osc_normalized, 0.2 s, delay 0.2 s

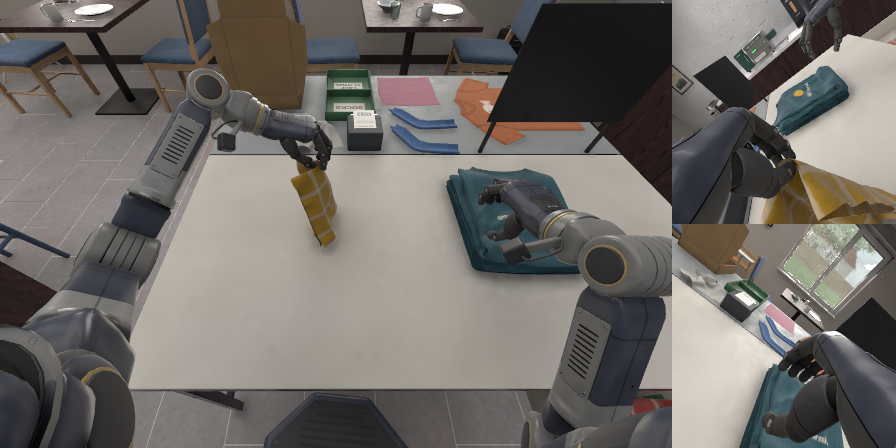R 469 -254 1021, 40 7 -91, 90 15 40, 52, tips 15 13 124, 21 80 126, 4 80 125, -13 81 122, -27 83 109. L 574 88 1033, 6 -36 -93, -16 92 -36, 0, tips 16 -44 123, 21 -58 125, 4 -58 125, -12 -52 122, -27 -54 109. Base. Head 5 52. Camera 109 6 1431, 61 5 -79, 9 -100 0

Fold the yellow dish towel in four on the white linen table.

[0.000, 0.000, 0.000, 0.000, 0.000, 0.000, -0.08, 0.000, 0.000, 0.000, 0.000, 0.000, 0.000, 0.000, 0.000, 0.000, 0.000, 0.000, 0.000, 0.000, 0.000, 0.000, -0.010, 0.002, 0.054, -0.016, 0.003, 0.005, 1.00, 0.000, 0.000, 0.000, 0.000, 0.000, 0.000, 0.000, 0.000, 0.000, 0.000, 0.000, 0.000, 0.000, 0.000, 0.000, 0.000, 0.000, 0.000, 0.000, 0.000]
